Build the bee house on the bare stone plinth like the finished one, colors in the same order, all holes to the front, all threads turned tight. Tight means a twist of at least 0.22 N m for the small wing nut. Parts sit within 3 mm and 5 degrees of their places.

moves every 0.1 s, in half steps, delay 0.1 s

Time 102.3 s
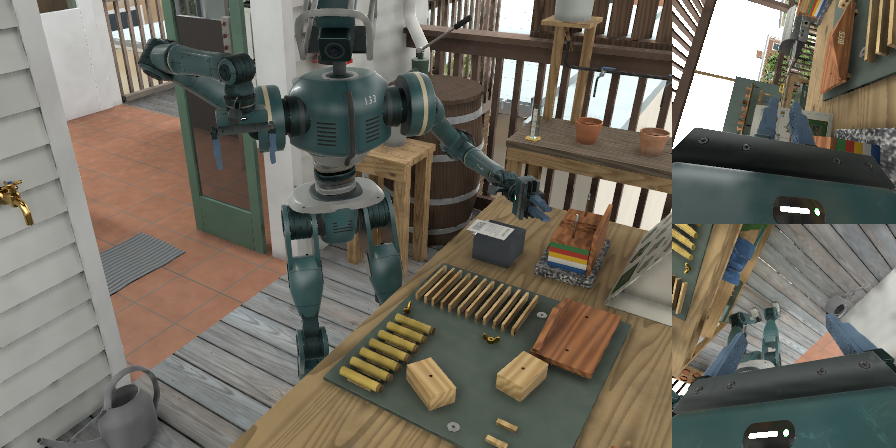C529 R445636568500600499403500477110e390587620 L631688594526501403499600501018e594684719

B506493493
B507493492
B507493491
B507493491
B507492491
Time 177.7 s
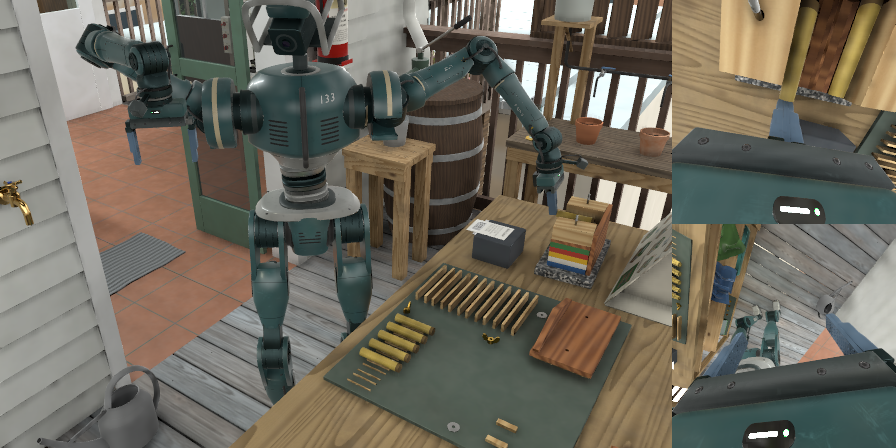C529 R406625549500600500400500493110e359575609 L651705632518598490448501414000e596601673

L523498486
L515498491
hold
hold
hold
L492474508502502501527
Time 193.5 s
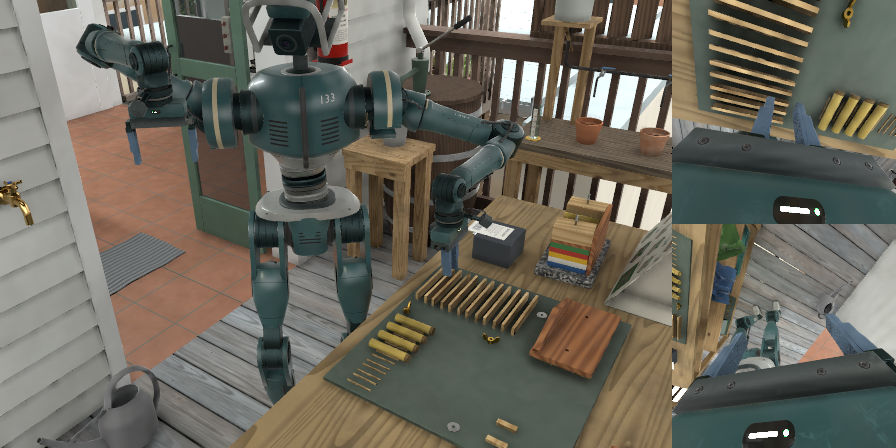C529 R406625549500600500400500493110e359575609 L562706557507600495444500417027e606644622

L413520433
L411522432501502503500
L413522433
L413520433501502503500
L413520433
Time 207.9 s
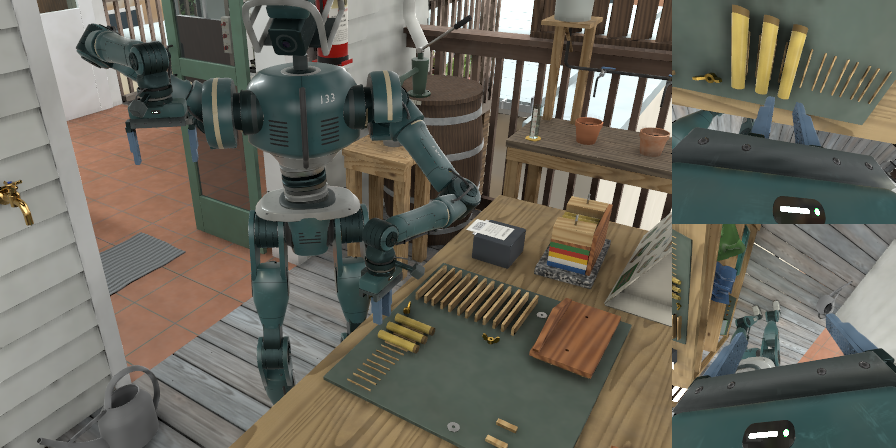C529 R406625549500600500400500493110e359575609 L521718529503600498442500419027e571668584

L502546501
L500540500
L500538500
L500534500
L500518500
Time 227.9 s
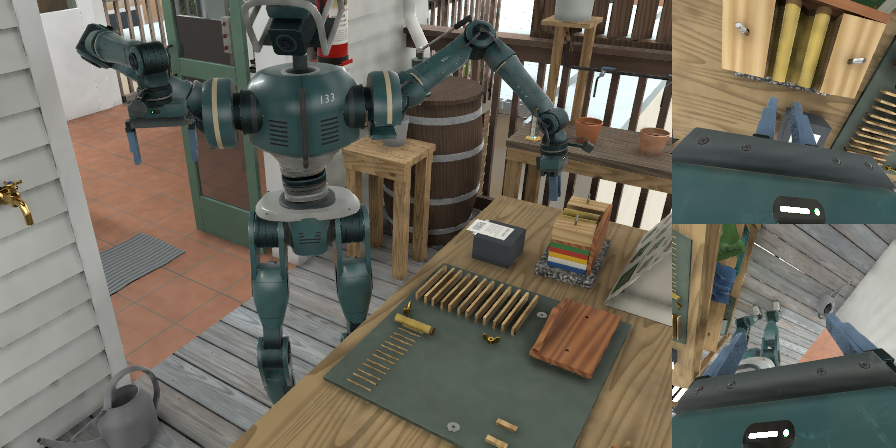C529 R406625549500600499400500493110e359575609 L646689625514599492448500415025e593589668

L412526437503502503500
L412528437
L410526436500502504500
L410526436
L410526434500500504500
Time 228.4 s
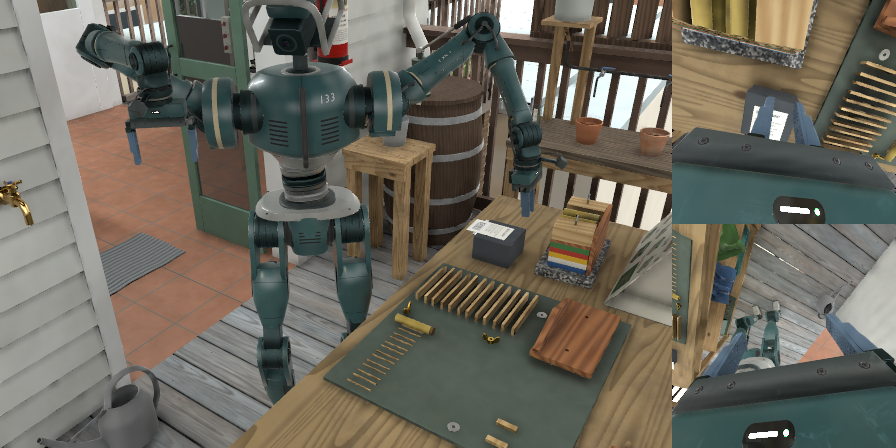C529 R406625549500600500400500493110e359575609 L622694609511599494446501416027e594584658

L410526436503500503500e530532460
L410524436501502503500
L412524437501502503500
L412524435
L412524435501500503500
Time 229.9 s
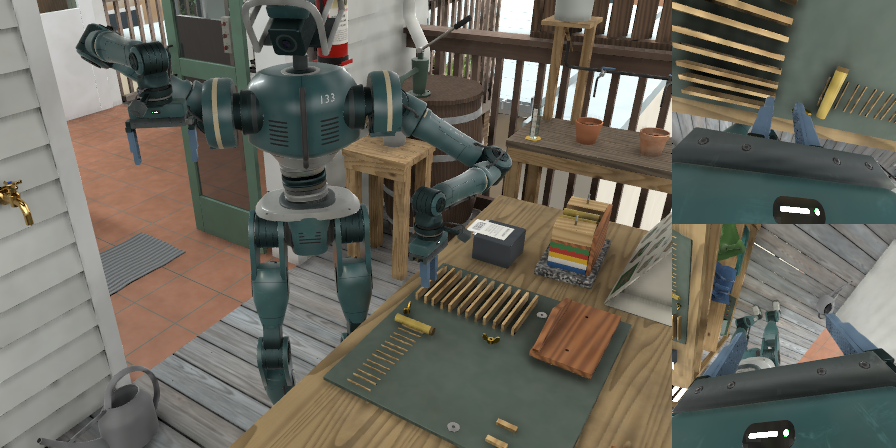C529 R406625549500600500400500493110e359575609 L549714557504600498443500418027e596662615

L429518451
L446514462
L470506479499500502500
hold
hold
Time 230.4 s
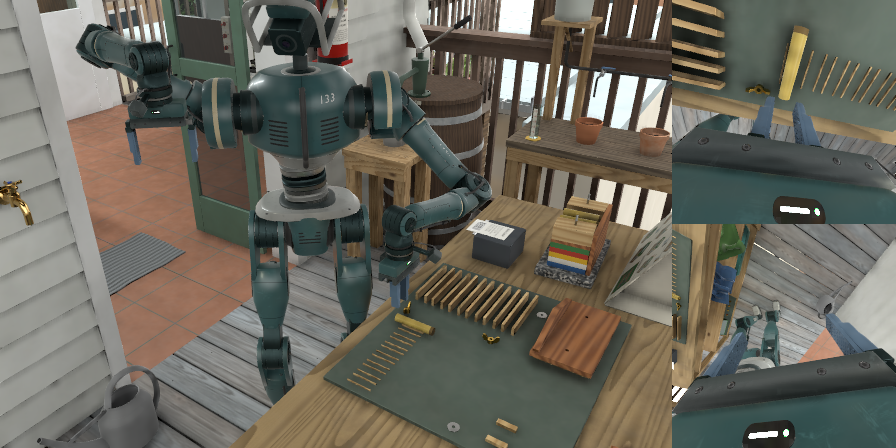C529 R406625549500600500400500493110e359575609 L532718545503600499442501419027e582672600

hold
L500520500
L500540500500502500500
L499546502
L499540502
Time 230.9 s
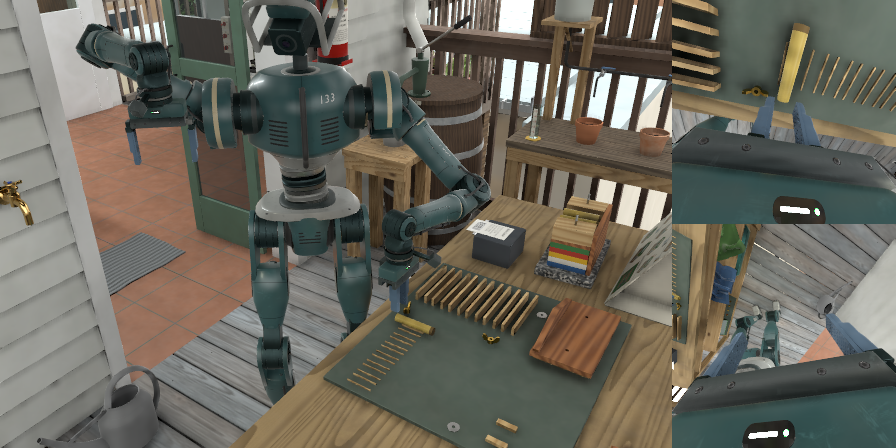C529 R406625549500600500400500493110e359575609 L532722545503600498442500419027e582673601

L500536500
L500534500
L500520500
hold
hold
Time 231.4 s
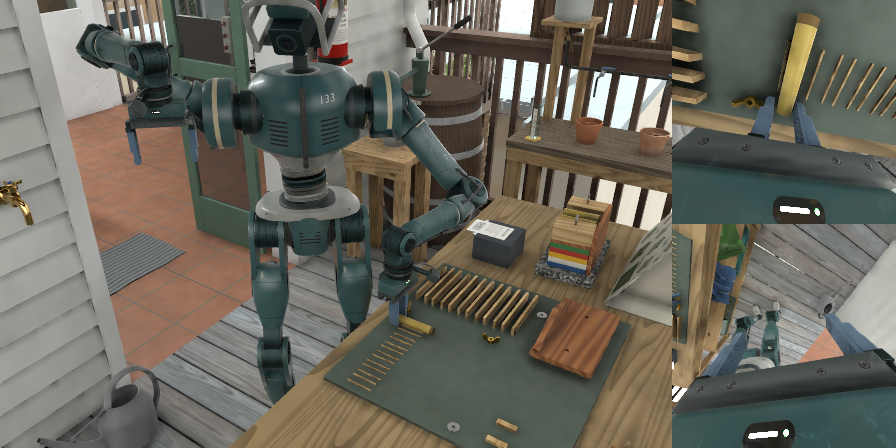C529 R406625549500600500400500493110e359575609 L532731545503600499441500419027e580675602

L500500500500500500473
hold
hold
hold
hold
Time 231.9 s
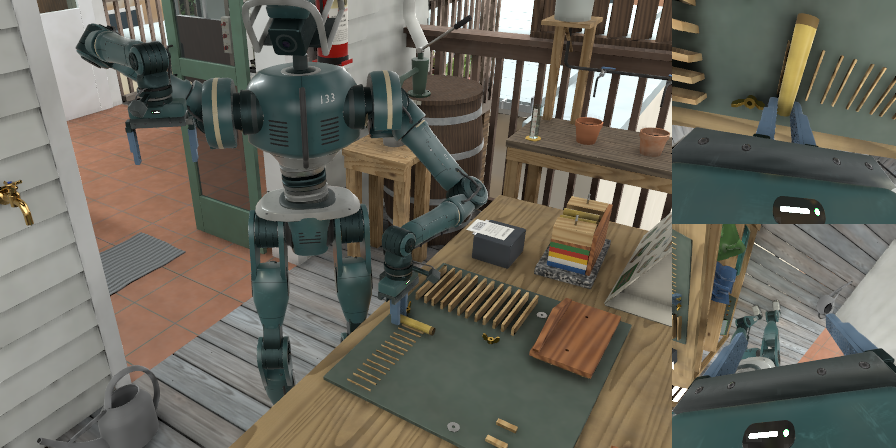C529 R406625549500600500400500493110e359575609 L533731545503600498441500419019e580675602

hold
L500476500
L504452502
L521436513
L541434526
L564440540500498500500
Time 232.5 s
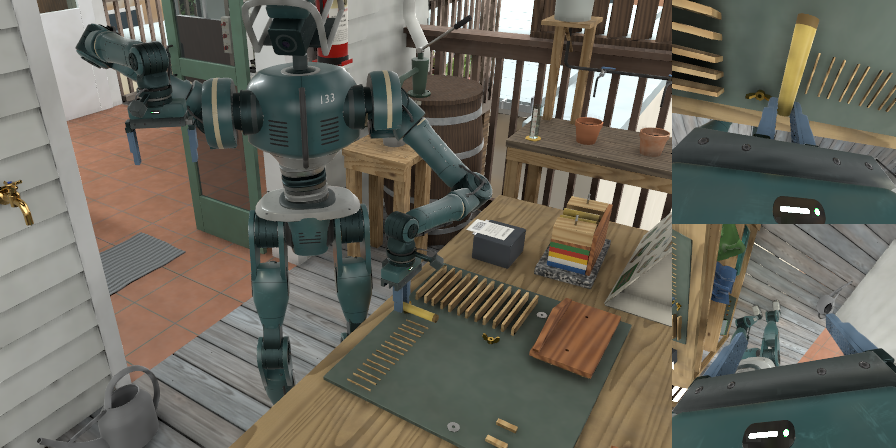C529 R406625549500600500400500493110e359575609 L535720547503600498441500419019e583673602

L575452549
L581458551
L581460551
L582460552502498501500
L584460553
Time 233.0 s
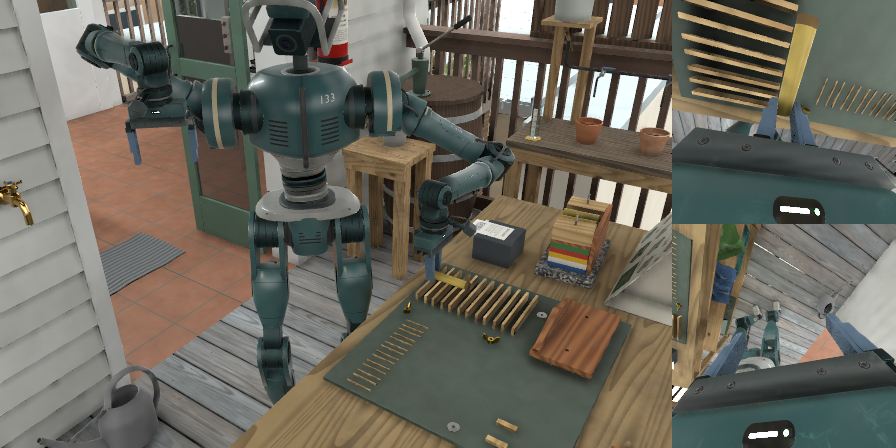C529 R406625549500600500400500493110e359575609 L556707560502600498442500419019e600658618

L583464554
L582466554501498498500
L582466554
L585466557e491330553
L585468557502498501500
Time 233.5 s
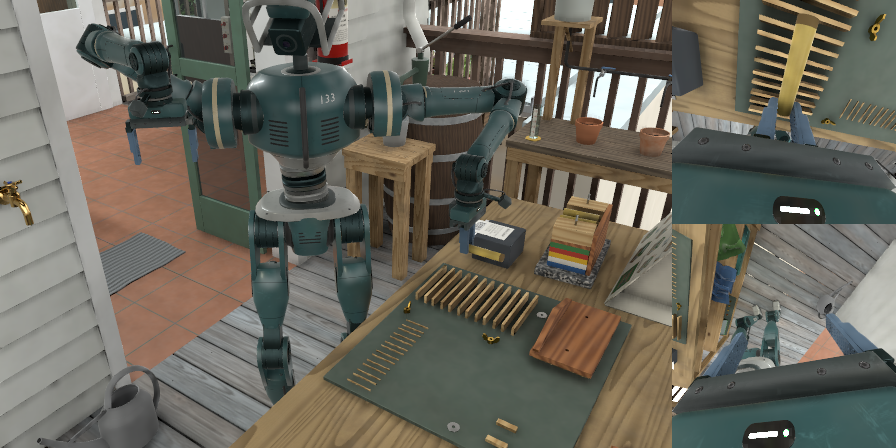C529 R406625549500600500400500493110e359575609 L579698574503600498443500418019e610621636

L587470556
L587474556500498500500
L586474558
L586476560501498498500
L587480560
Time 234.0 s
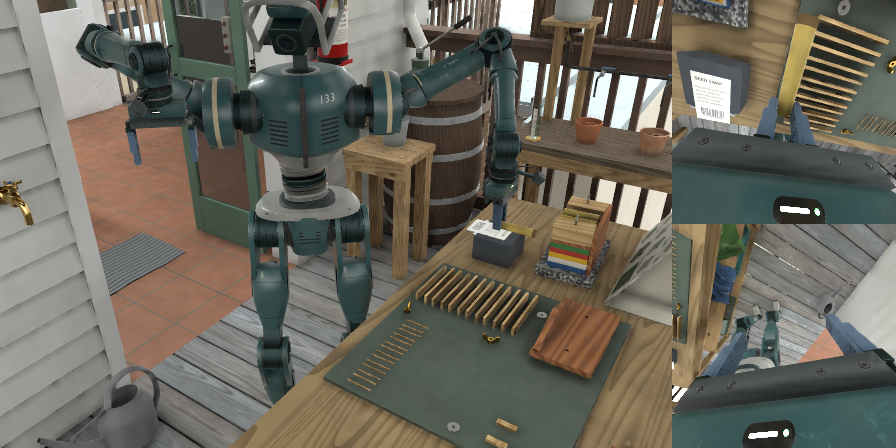C529 R406625549500600500400500493110e359575609 L602690590502600498445500416019e601591649

L586482560
L584484559500498500500e484496539
L586486560
L585488562
L585490562502500501500
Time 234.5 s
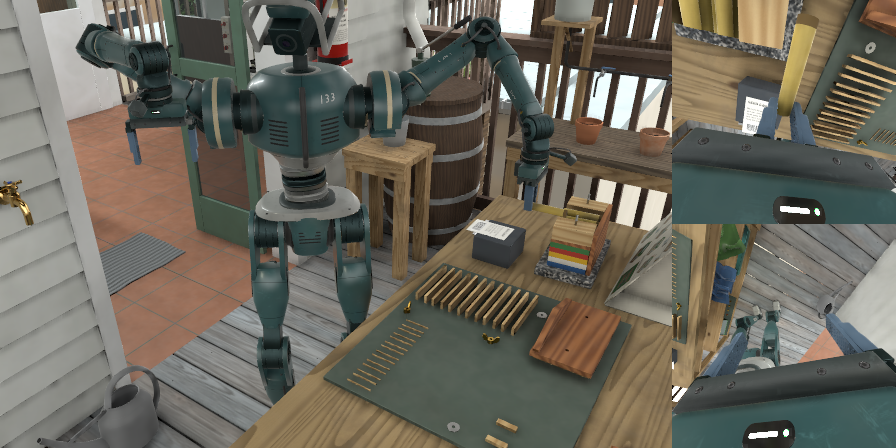C529 R406625549500600500400500493110e359575609 L625685606502600498447500415019e595587660

L585492562502498501500
L581498560
L572504552501498498500
L554520538
L531536524
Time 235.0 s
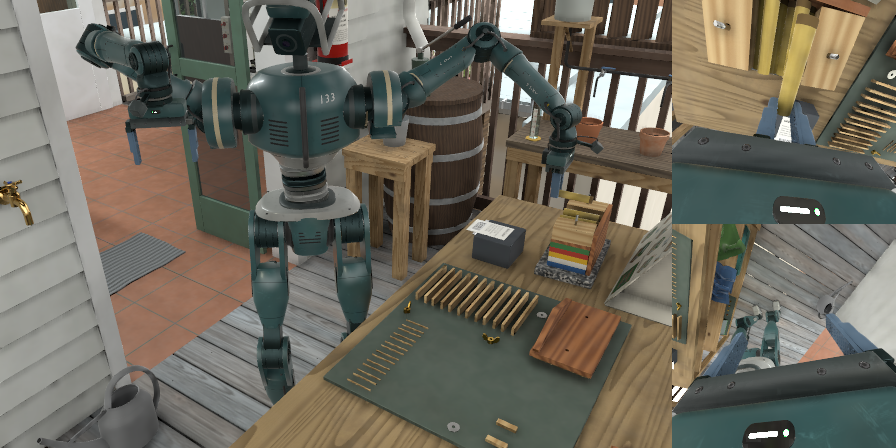C529 R406625549500600500400500493110e359575609 L646685621502600498448500415019e596591664

L513544510
L504542502
L500526500
L500508500
hold
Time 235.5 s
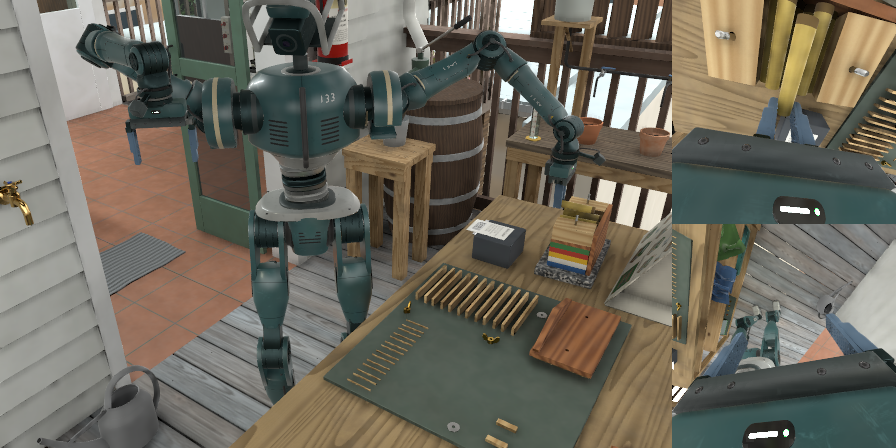C529 R406625549500600500400500493110e359575609 L649694623502600499448500415019e599596662

hold
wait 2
L500518500e504514502
L502536501
L503540499
L500530500500500500510
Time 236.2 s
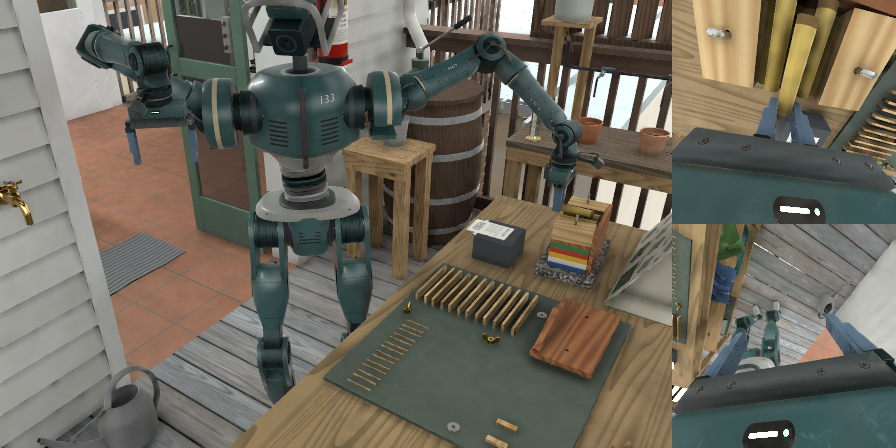C529 R406625549500600500400500493110e359576609 L649698623502600499448500415019e600598661

hold
L500504500
L500500500
L499500502498500499500
L491498507494500493500
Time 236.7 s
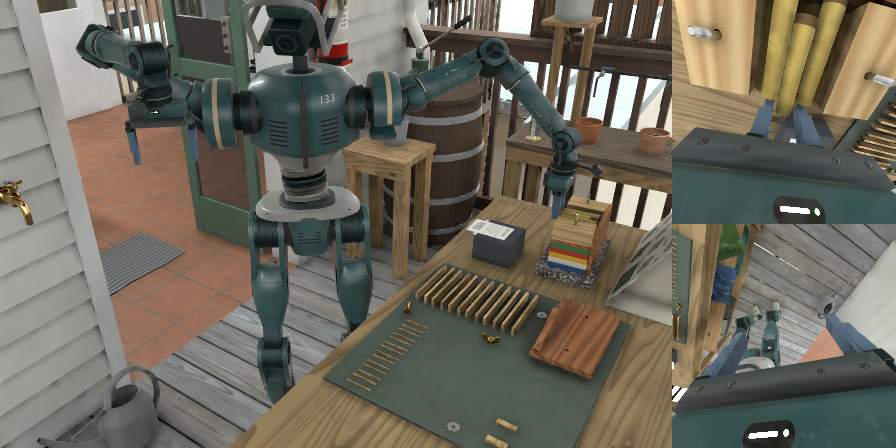C529 R406625549500600500400500493110e359576609 L649702623502600499448500415029e601600660

L482496512491500485500
L479494513492500484500
L480494511492500488500
L489498506494500493500
hold
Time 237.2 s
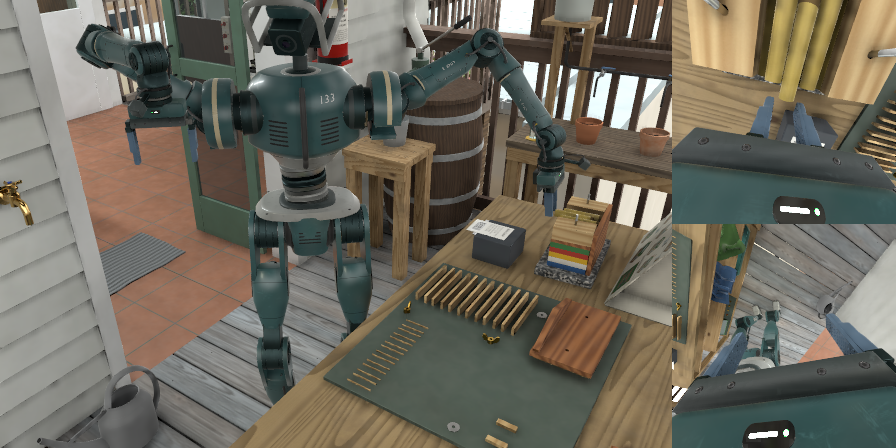C529 R406625549500600500400500493110e359576609 L645701626513599492448500415029e597594665

hold
L500500500500500500471
hold
hold
hold
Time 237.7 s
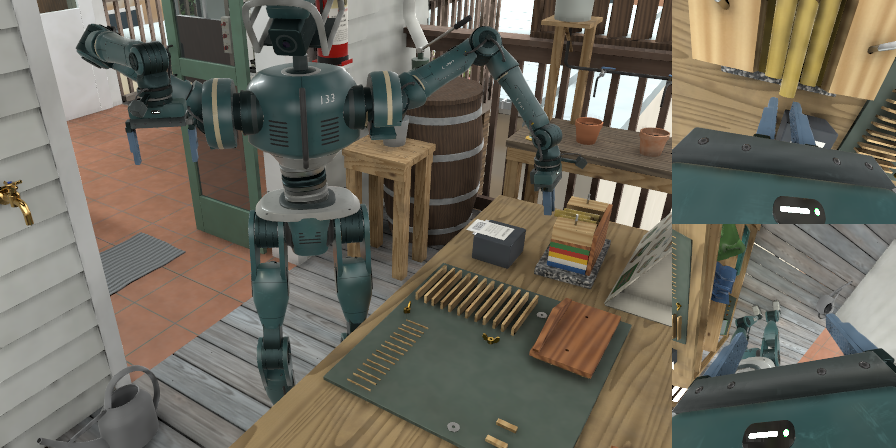C529 R406625549500600500400500493110e359576609 L645701626514599491448500415014e597593665

hold
hold
L503500499
L511500494
L521500487
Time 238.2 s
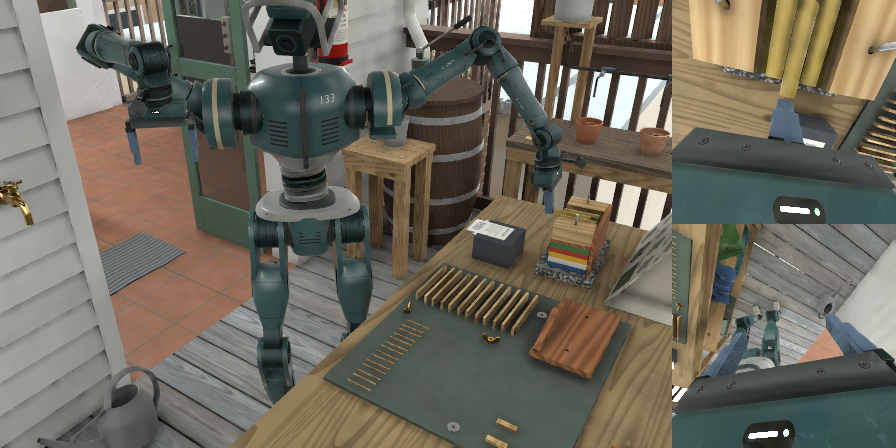C529 R406625549500600500400500493110e359576609 L645701626514599491448500415000e597593665

L524500484
L524498484
L518502488
hold
L500498500
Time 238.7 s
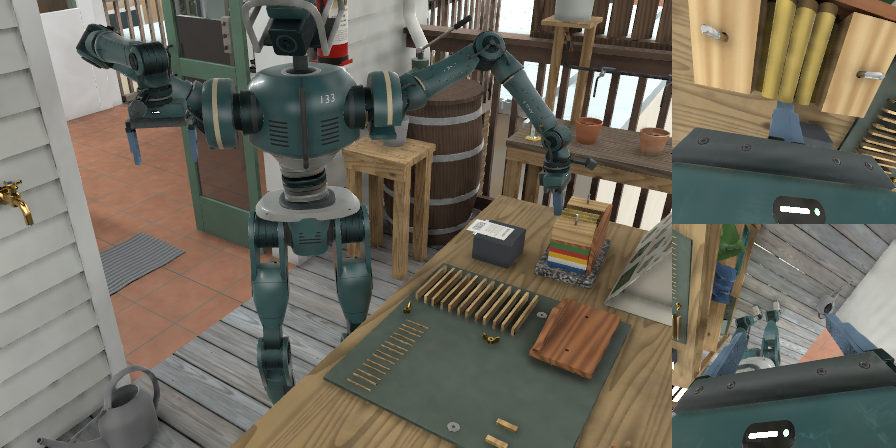C529 R406625549500600500400500493110e359576609 L650701623514599491448500415000e599597663

hold
hold
hold
L491476507501500498527
L483450510503500499536
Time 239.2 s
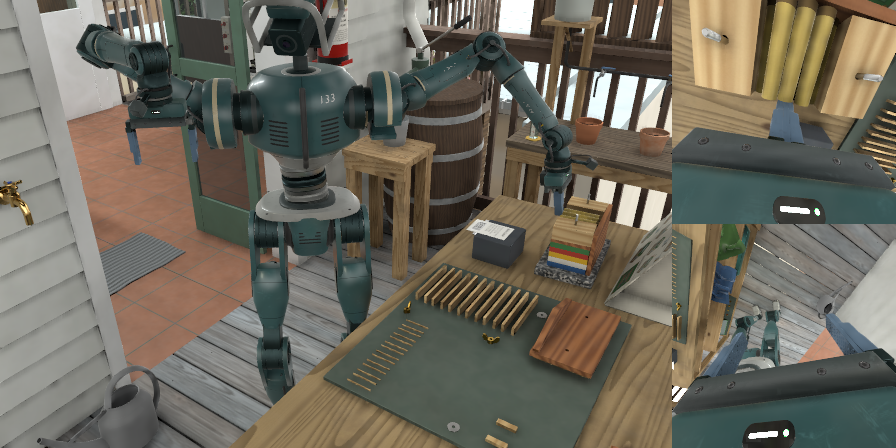C529 R406625549500600500400500493110e359576609 L650700623514599491448500415000e599597663

L483434495503508499500
L484436472502516501500
L482466449504526502500e500498500
L480498435504534502500e518516484
L481516427504536502500e525524471
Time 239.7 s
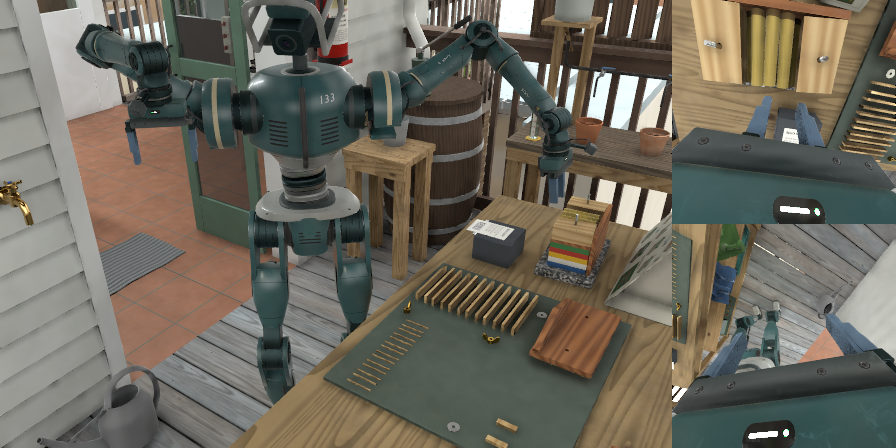C529 R406625549500600499400500493110e359575609 L645687616513599492436502423036e595590666

L481516427504536502500
L478516428504536502500
L478516428504536502500
L480516429504536500500
L481514427503536499500
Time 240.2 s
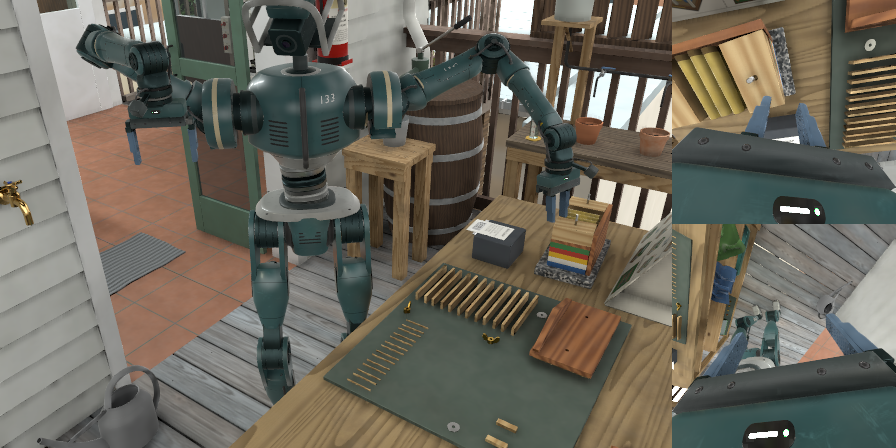C529 R406625549500600500400500493110e359576609 L639692596509599492414503449036e601597657

L481514427502536501500
L480516429504536502500
L480516429504536502500
L480516429504536500500
L480514429503536499500
